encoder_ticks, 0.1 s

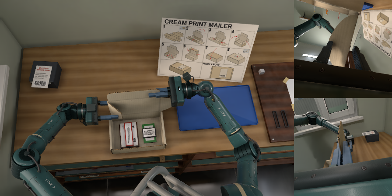R joints 44 25 -36 86 -58 60 -66, 513 -1 264, 0 100 0, 100 0 -1, 2. L joints 84 46 -122 72 19 71 54, 501 151 155, -3 -100 -5, 100 -3 -1, 50. Torso joints 395. Base. Camera 63 62 1298, 39 -4 -92, -10 -100 0
2553,2333,1639,3022,1389,2730,1292,2,3003,2573,665,2862,2267,2850,2660,50,395,0,0,2048

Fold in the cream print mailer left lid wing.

2552,2333,1637,3025,1386,2725,1294,0,3000,2559,673,2859,2272,2835,2659,49,395,0,0,2048
